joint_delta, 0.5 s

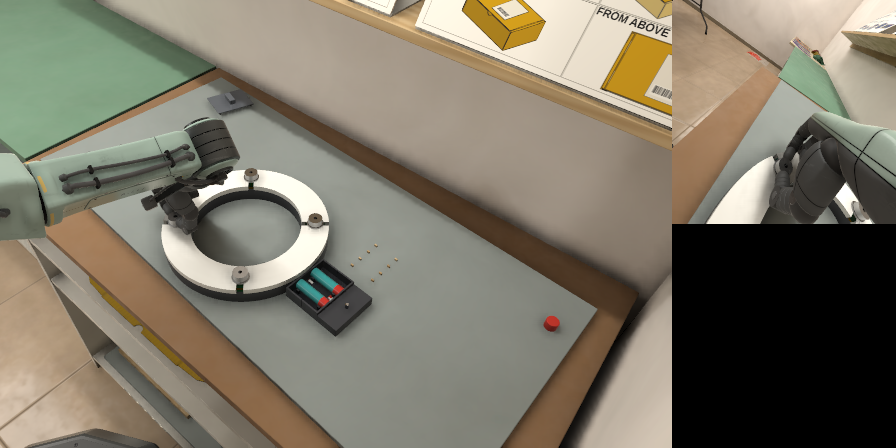R joints 4 7 72 38 -80 -95, 487 93 809, 0 0 -100, 11 99 0, 9, tips 22 36 128, 24 75 130, 8 54 76, -14 51 68. Torso joints 825. Base. Camera 168 -549 1510, 53 45 -72, 68 -73 5

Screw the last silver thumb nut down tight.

R475381637437724863491t501509496i502490495m500500500r500500500 B500500500
